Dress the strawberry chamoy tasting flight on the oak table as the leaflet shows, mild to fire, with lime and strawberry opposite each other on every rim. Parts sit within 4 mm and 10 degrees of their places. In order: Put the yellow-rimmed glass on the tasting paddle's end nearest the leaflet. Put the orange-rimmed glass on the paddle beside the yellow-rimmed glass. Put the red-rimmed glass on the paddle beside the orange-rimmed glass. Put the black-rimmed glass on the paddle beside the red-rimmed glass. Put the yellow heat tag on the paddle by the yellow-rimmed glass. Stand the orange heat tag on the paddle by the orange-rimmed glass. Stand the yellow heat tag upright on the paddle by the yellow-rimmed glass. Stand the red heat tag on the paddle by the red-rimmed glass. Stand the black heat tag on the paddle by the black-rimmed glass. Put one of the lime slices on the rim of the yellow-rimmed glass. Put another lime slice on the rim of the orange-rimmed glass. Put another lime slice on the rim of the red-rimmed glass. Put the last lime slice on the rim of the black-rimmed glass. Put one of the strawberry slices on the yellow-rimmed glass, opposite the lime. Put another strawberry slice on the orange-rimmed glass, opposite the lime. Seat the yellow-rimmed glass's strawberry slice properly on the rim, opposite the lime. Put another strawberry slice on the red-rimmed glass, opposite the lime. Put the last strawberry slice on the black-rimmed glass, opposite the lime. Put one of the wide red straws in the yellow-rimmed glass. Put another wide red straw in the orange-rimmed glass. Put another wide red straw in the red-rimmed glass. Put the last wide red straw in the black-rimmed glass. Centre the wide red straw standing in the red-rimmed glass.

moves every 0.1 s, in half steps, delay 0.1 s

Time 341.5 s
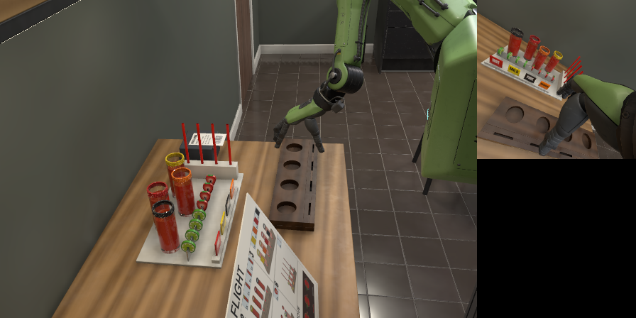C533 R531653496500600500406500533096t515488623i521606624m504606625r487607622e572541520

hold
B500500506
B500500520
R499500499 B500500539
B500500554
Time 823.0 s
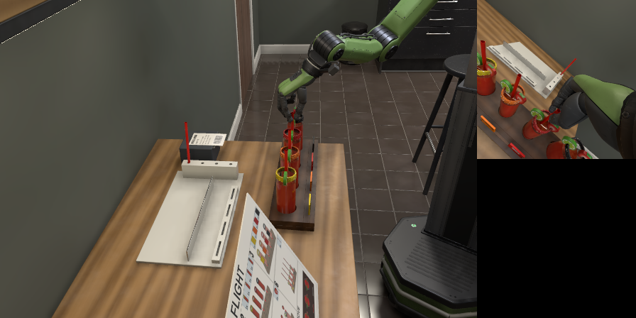C533 R530650533502600498400502498001t515536625i523553625m507552625r490540564e606617586

Rt500501500
Rt501500500
Rt500498500i500502500m500502500
Rt500497500i500503500m500503500
Rt500496500i500505500m500505500
Rt500497500i500506500m500506500
Rt500499500m500506500r500500501
Rt500501500
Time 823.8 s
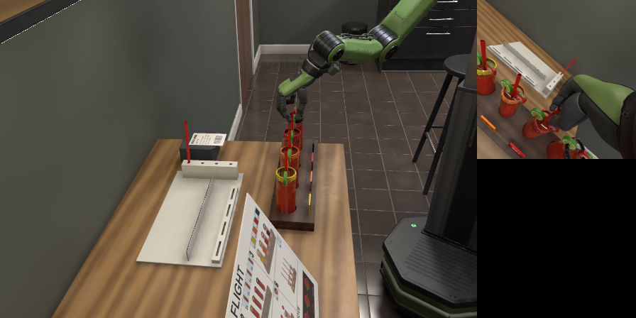C533 R530650533502600498400502498010t515532625i523557625m507556625r490540564e606617586

hold
Rr500500501
hold
hold
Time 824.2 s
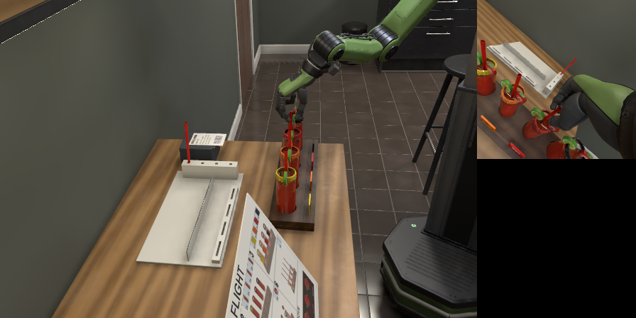C533 R530650533502600498400502498012t515533625i523560625m507560625r490540565e606617586

hold
hold
hold
Rt500494500i500506500m500506500
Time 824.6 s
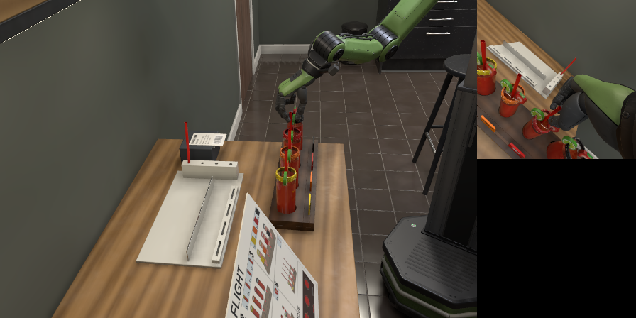C533 R530650533502600498400502498012t515533625i523560625m507560625r490540566e606617586

R500498500
R500496500
R500494500
R500490500502500500500
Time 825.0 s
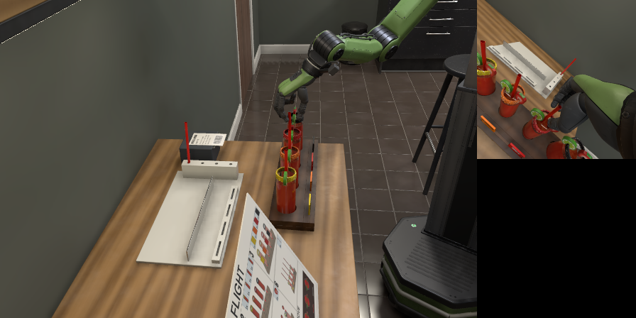C533 R530649533502600498400502498023t515528625i523565625m507566625r490540566e605617586

R502484500
R502468500502500500500
R500456494502498500500
R495454466502488500500
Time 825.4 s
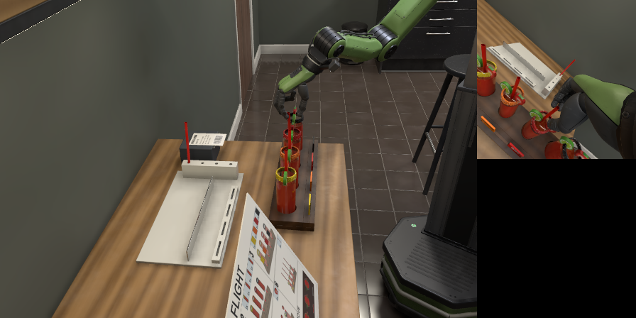C533 R530646533502600499400502498024t515527625i523566625m507566625r490540566e605617586

R495466436500476500500
R496478414500468502500
R495486410500466502500
R498490420500470502500
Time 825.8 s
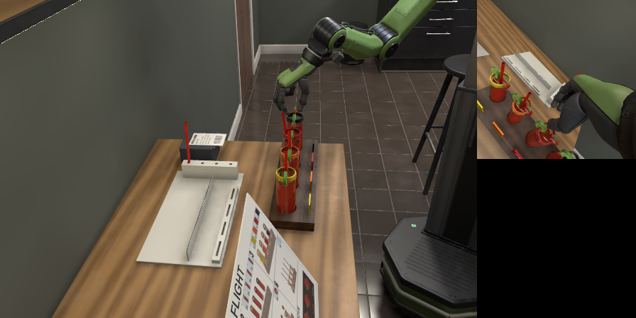C533 R529638522501600500401501483024t515527625i523566625m507566625r490540566e603613577

R499494438500476502500
R501496466
R501498488498496502500
hold
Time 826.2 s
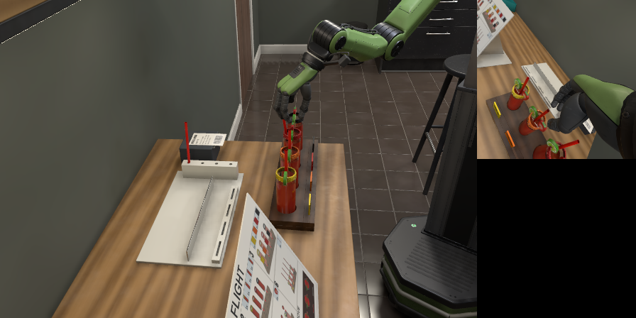C533 R529637510500600501406501467024t515527625i523566625m507566625r490540566e602609567

hold
R500500500500500500500
B506500496
B516500489
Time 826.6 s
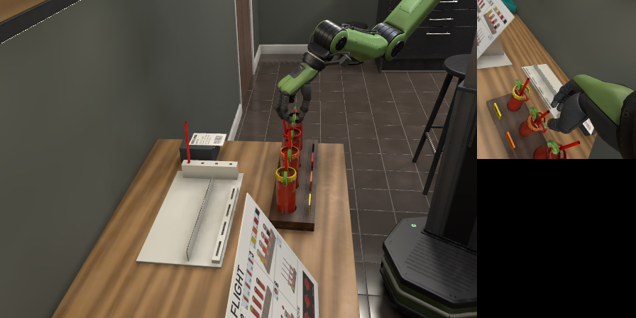C533 R529637509500600500406500467024t515527625i523566625m507566625r490540566e603610567

B528499479
B539499471
R494506497 B549499465
B557498460
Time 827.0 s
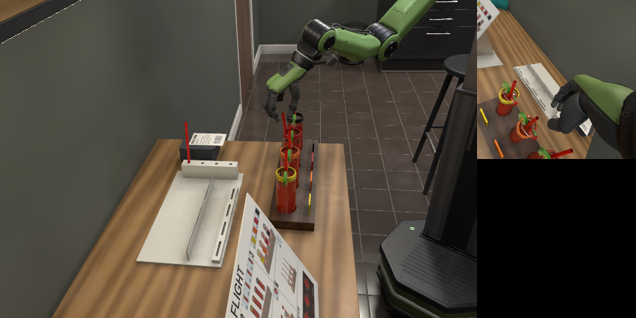C533 R516637512499600500404499473024t515527625i523566625m507566625r490540566e592610564

R498502500 B564497454
B568497451
B570497451
B569497449
